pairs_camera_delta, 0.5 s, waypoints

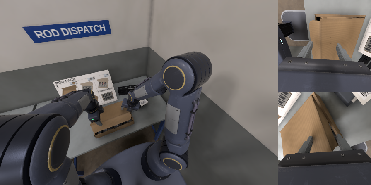R -84 127 692, -30 50 81, 94 29 17, 70. L -249 164 588, -1 65 76, -31 -73 61, 70. Base. Head -23 48. Camera 1588, 0 -67 -75

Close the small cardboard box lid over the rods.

R: position x=+0 y=+0 z=+0 rotation rx=-0.5 ry=+0.1 rz=-0.2 grip=-1 | L: position x=+5 y=+18 z=+19 rotation rx=-0.7 ry=-0.9 rz=-1.8 | base forward=+0 left=+0 turn_left=+0.0
